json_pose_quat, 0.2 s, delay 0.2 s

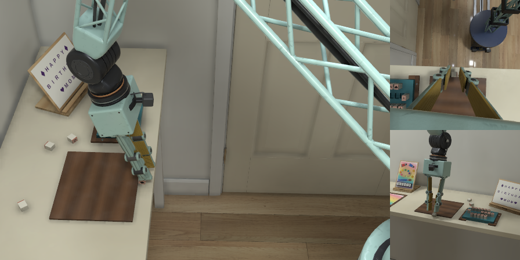R 537 -440 60, -26 2 -97, 10 99 0, 29. Base. Camera 406 424 1035, 1 -71 -70, -100 -2 1
{"arm": {"position": [0.537, -0.440, 0.060], "rotation": [0.131, -0.051, -0.990, -0.005], "gripper": 0.029}, "base": [0.000, 0.000, 0.000]}

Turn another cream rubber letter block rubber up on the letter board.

{"arm": {"rotation": [0.125, -0.204, -0.971, -0.026]}}
